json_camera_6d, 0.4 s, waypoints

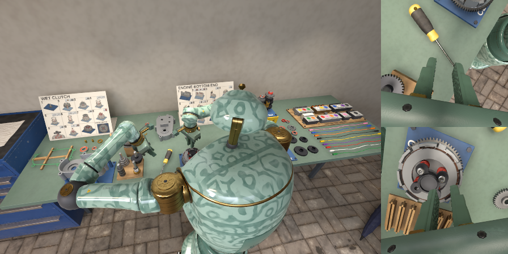R 0 99 988, 1 74 67, -68 -49 55, 18. L -196 129 898, 37 55 75, 47 59 -66, 25. Base. Camera 865, -1 -75 -67
{"right": {"position": [0.000, 0.099, 0.988], "rotation": [-0.737, 0.460, -0.495, -0.676, -0.490, 0.551], "gripper": 0.018}, "left": {"position": [-0.196, 0.129, 0.898], "rotation": [0.806, -0.591, 0.040, 0.466, 0.591, -0.659], "gripper": 0.025}, "base": [0.000, 0.000, 0.000]}

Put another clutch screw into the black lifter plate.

{"right": {"position": [0.010, 0.015, 1.078], "rotation": [-0.975, 0.154, -0.158, -0.221, -0.656, 0.721], "gripper": 0.018}, "left": {"position": [-0.196, 0.129, 0.899], "rotation": [0.806, -0.590, 0.041, 0.465, 0.590, -0.660], "gripper": 0.025}, "base": [0.000, 0.000, 0.000]}
